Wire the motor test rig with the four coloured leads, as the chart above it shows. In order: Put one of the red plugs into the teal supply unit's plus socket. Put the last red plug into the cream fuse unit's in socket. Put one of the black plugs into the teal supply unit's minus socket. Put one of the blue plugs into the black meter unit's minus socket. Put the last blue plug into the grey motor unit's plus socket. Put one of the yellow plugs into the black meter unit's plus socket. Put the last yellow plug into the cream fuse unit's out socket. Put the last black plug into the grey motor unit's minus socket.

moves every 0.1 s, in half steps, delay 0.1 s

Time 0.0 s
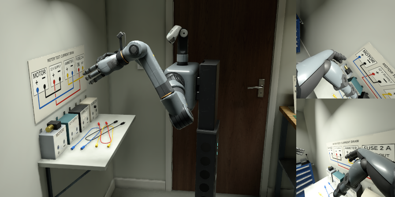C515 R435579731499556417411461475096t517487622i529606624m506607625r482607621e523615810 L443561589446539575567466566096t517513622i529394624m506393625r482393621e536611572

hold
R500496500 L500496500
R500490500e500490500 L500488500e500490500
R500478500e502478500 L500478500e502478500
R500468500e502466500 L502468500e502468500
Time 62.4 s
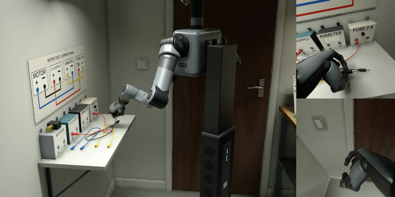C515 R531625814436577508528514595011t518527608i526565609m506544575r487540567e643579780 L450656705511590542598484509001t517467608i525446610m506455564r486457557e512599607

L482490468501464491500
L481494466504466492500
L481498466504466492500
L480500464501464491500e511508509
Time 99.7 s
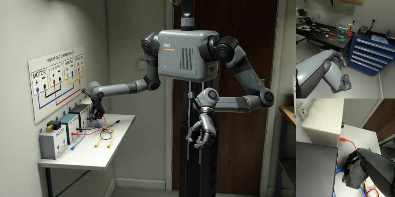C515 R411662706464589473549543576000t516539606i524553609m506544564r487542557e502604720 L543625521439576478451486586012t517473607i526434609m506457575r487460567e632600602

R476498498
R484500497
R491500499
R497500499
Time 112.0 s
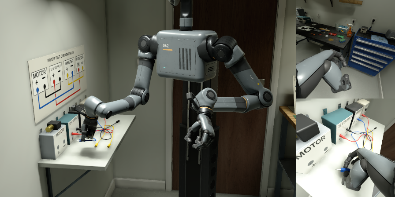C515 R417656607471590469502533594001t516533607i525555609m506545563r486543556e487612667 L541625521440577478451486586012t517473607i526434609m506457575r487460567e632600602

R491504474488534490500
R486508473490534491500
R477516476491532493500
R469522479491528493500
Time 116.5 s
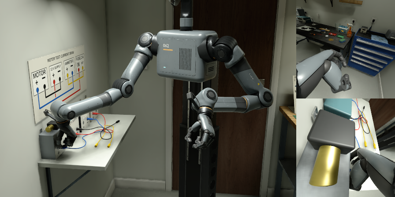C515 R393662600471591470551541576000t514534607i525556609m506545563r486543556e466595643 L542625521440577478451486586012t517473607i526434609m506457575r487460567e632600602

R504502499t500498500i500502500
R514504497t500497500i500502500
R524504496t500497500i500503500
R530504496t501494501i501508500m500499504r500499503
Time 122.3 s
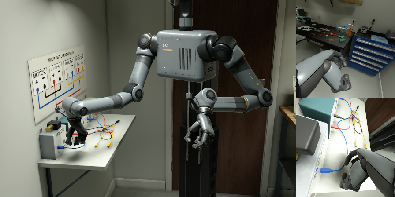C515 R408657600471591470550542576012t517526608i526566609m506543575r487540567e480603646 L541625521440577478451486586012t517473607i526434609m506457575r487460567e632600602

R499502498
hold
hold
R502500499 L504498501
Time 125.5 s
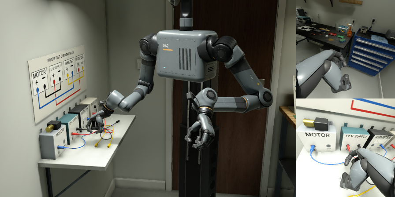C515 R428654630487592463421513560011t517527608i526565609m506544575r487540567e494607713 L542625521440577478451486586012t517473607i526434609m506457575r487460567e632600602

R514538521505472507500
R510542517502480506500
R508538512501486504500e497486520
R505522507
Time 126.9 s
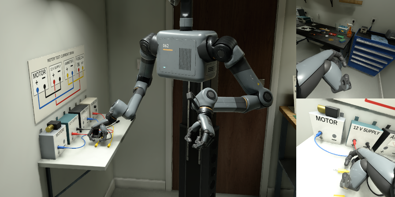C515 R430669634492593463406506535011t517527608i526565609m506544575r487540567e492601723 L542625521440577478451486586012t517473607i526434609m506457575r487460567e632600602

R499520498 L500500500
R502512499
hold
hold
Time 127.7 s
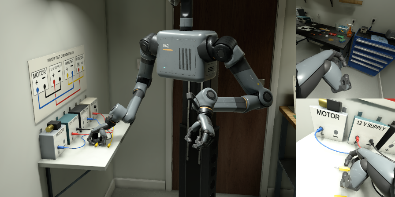C515 R429674634493593463406506533008t518529607i525563609m506544575r487540567e491602722 L542625521440577478451486586012t517473607i526434609m506457575r487460567e632600602

Rt499502501i499495500
Rt499502501i499495500
Rt499502501i499495500
Rt500498501i500499500
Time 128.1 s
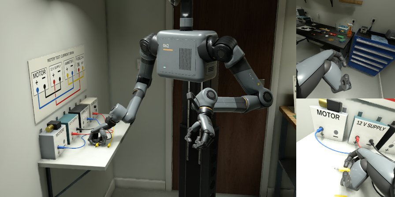C515 R429673633493593463406506533003t518531607i525557609m506544575r487540567e491602722 L542625521440577478451486586012t517473607i526434609m506457575r487460567e632600602

R499504503t500504498i499495497m500500498r500500499
Rt501510496i499491494m500500497r500500497
Rt501514494i499487492
R501498502t501512495i499490493m500500497r500500497
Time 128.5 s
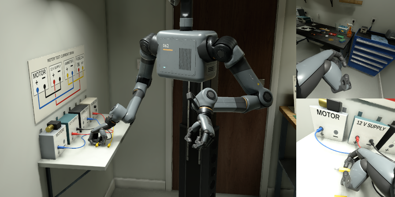C515 R429674633493593463406506533001t518532606i525555608m506544573r487541565e491602722 L542625521440577478451486586012t517473607i526434609m506457575r487460567e632600602

R501492502t501510496i499491495m500500497r500500497e494494506
R499484503t502511496i499491495m500500497
R498474501t503508497i500493497m500500497r500500497
R500468500t503506498i500495498m500500497r500500497
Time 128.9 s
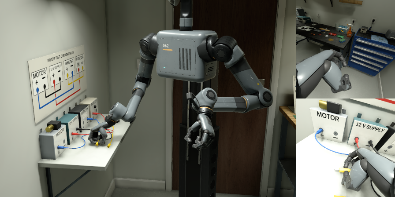C515 R429671634493593463406506533000t516533607i525555608m506544569r487541561e490601723 L541625521440577478451486586012t517473607i526434609m506457575r487460567e632600602

R502466499m500500497
R502472499m500500497r500501497
R500486500i500494497m500500497
Rt502507497i500493496m500501498
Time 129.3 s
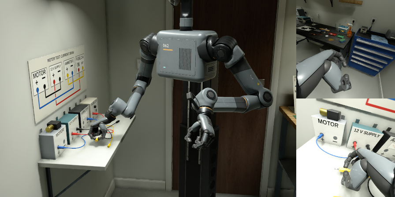C515 R429665634493593463406506533000t517533607i525555609m506544566r487541558e491600724 L542625521440577478451486586012t517473607i526434609m506457575r487460567e632600602

Rm500501498r500501499
hold
R499496504499504498500
R500488511497512497500
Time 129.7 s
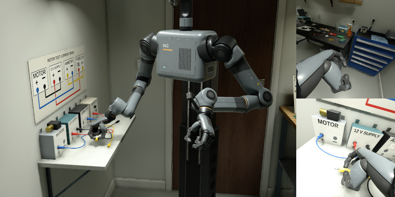C515 R429665634493593463406506533001t517533607i525555609m506545563r486542557e491600724 L541625521440577478451486586012t517473607i526434609m506457575r487460567e632600602

R500478519496520495500
R501470525494528494500e520502503
R500466530494532494500e524502502
R501466532494534494500e527504499
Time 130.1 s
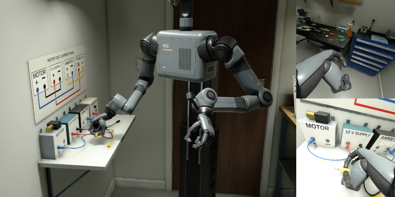C515 R429660638490591461413511548001t517533607i525555609m506545563r486542556e494600725 L541625521440577478451486586012t517473607i526434609m506457575r487460567e632600602

R501470532493534492500t502508497i499492496r500501500e528506496
R501476533495534491500i500493496e530506494
R502482535495534491500e529506492
R500488536493536492500e529506492
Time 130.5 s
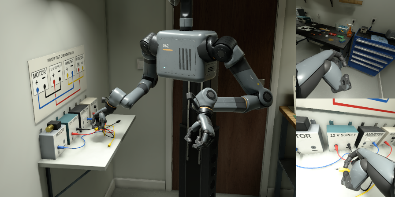C515 R429654645485590460429519568001t517533607i525555609m506545563r486543556e500601725 L541625521440577478451486586012t517473607i526434609m506457575r487460567e632600602

R501496538493536492500
R501498538494534494500
R501500538494534494500
R501500538495534491500
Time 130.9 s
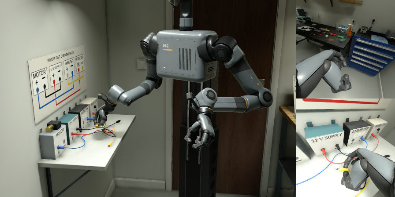C515 R429652653479589459450526582001t517533607i525555609m506545563r486543556e507602723 L541625521440577478451486586012t517473607i526434609m506457575r487460567e632600602

R503500537495534491500
R501500538493534492500e519504489
R501500540493534492500
R501500540493534492500
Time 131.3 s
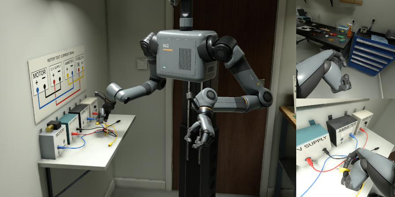C515 R429652662475588460474533591001t517533607i525555609m506545563r486543556e513603720 L541625521440577478451486586012t517473607i526434609m506457575r487460567e632600602

R501502538494534494500e513504489
R503502537495534493500e499498503
R501500538495534491500e497498503
R497502539493534492500e504504492
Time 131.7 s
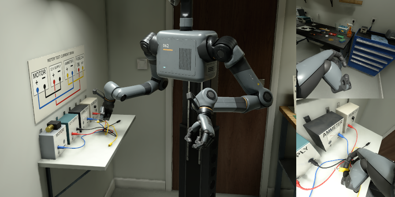C515 R430653670470588463500538592001t517533607i525555609m506545563r486543556e515604718 L542625521440577478451486586012t517473607i526434609m506457575r487460567e632600602

R491508541493534492500e505510483
R484516544493534492500e499512479
R475524543493532492500i499492496e490512478
R468532541495528493500t502510496i499491495e480514480
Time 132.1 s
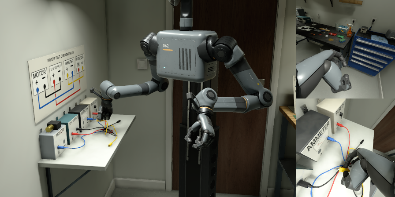C515 R427655679466588466525543587001t517533607i525555609m506545563r486543556e516605715 L542625521440577478451486586012t517473607i526434609m506457575r487460567e632600602

R466532536496524495500t503512495i499489494e475512483
R468528530497520497500t503513494i499488493
R478518521499512496500t503514493i499487491
R493508509t503516492i499484489
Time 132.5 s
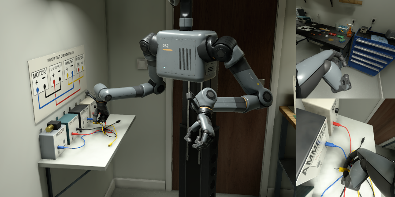C515 R420662687464588470541544580000t517533607i525555610m506545563r486543556e511608712 L541625521440577478451486586012t517473607i526434609m506457575r487460567e632600602

Rt502514494i499486491
R502498499501500502500t501510496i499490494
Rt501508497i499492495
Rt502508497
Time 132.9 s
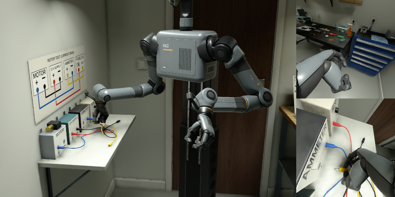C515 R420662687464588470542544579000t516533607i525555610m506545563r486543556e510608711 L542625521440577478451486586012t517473607i526434609m506457575r487460567e632600602

hold
hold
R500500500
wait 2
R480500503499502496500
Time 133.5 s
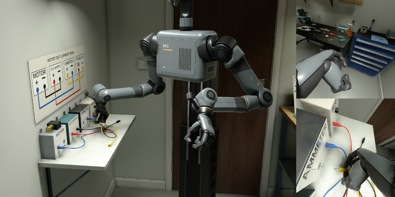C515 R420662687464588470542544579000t516533608i525555610m506545563r486543556e510608711 L541625521440577478451486586012t517473607i526434609m506457575r487460567e632600602

R460500508497504492500
R455498510
R460500508501500496500
R474500505501500497500
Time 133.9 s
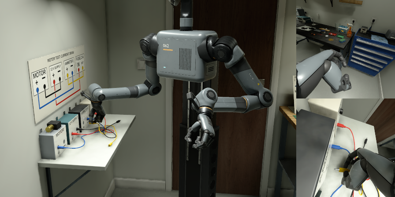C515 R413662688466589469545544578000t516533608i525555610m506545563r486543556e503609710 L541625521440577478451486586012t517473607i526434609m506457575r487460567e632600602

R486498503
R492498501
R492498501
R490500501
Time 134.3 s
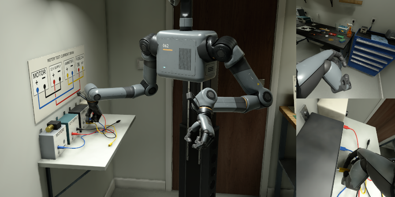C515 R409662689468590470545543578000t516533608i525555610m506545563r486543556e499609709 L542625521440577478451486586012t517473607i526434609m506457575r487460567e632600602

R492500501
R494500502
Rt502509496i499490494
R498500501t503511495i499489493
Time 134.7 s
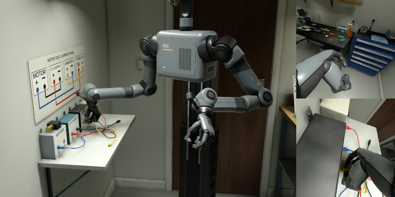C515 R408662689468590470545543578000t516533608i525555610m506545563r486543556e498609709 L541625521440577478451486586012t517473607i526434609m506457575r487460567e632600602

Rt503513494i499487492
Rt504515493i499485490
R496500501t504516492i499484489
R494500502
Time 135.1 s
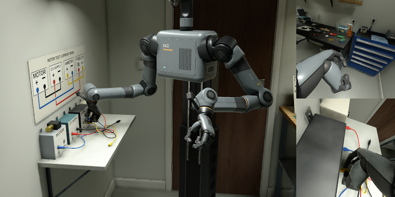C515 R408662689467590470545543578000t515533607i525555610m506545563r486543556e498609709 L542625521440577478451486586012t517473607i526434609m506457575r487460567e632600602

R490500501
R487500500
R485500501
R485498501
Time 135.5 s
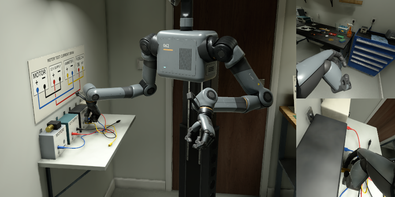C515 R407662690468590470545543578000t514534607i525555610m506545563r486543556e497609708 L542625521439576478451486586012t517473607i526434609m506457575r487460567e632600602

hold
hold
hold
hold
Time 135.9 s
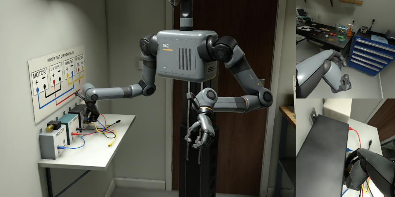C515 R406662690468590470546543578000t514534607i525555610m506545563r486543556e496609708 L542625521440577478451486586012t517473607i526434609m506457575r487460567e632600602

R496500499t504510496i499489493
R497500499t501502499i500497498
R500500500t500499500i500501500
R502500499t500498500i500502500e503498508
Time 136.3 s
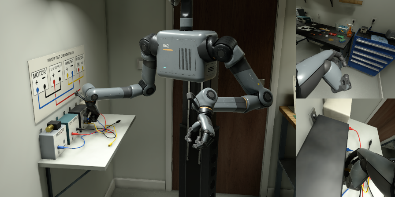C515 R406662690467590470545543578000t514534607i525555610m506545563r486543556e496609708 L542625521440577478451486586012t517473607i526434609m506457575r487460567e632600602

R509502497500502500500t500498500i500502500e506498506
R518502496499504498500t500497500i500503500
R524504496t501493500i501509499m500499503r500499502
R524502496499502498500t502494501i501509499m500499507r500499505
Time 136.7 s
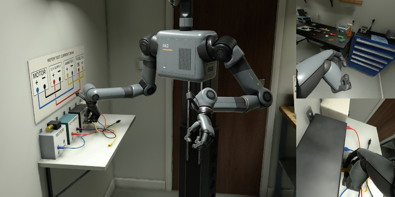C515 R408662689467590470547543577003t514532607i525557610m506545563r486543556e497609709 L541625521440577478451486586012t517473607i526434609m506457575r487460567e632600602

R514502497t502497500i500506499m500498507r500499505
R504500499500502500500t502501500i500501500m500500507r500499505
Rm500500505r500499505
Rm500501504r500499504
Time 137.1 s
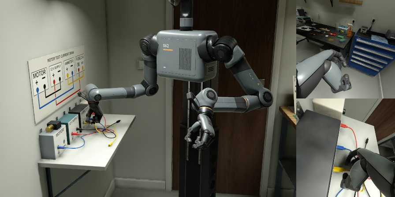C515 R411663689467590470548543577011t516527607i526565609m506543571r487542562e500609709 L542625521440577478451486586012t517473607i526434609m506457575r487460567e632600602

Rt501502500i500497500r500499503
Rt501504500i500495500r500499502
Rt500504500i499495500
Ri500495500
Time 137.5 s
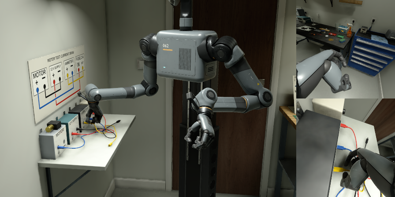C515 R411663689467590471548543577007t517529607i525562609m506544575r487540566e500609708 L541625521440577478451486586012t517473607i526434609m506457575r487460567e632600602

Rt500502500i500495500
Ri499495500
Rt500502500i499495500
Rt500503500i500495500
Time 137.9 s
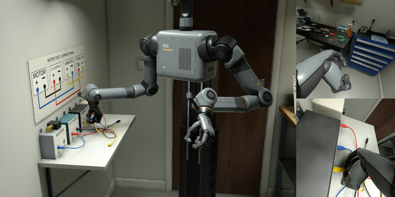C515 R411663689467590471548543577001t517533607i525556609m506544575r487540567e500609708 L541625521440577478451486586012t517473607i526434609m506457575r487460567e632600602

Rt500504500i500496499
Rt500504500i500499499
Rt501507496i499492495m500500499r500500499
Rt502511494i499488492m500500497r500500497
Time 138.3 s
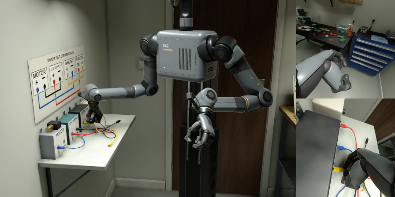C515 R411663689467590471548543577000t517535608i524553609m506544575r487540567e500609708 L541625521440577478451486586012t517473607i526434609m506457575r487460567e632600602

Rt501508496i499491495
R496500499t501504498i500495497m500500497r500500497
R491500499t501505498i499494497m500500498r500501498
R485500499t501503499i500496498
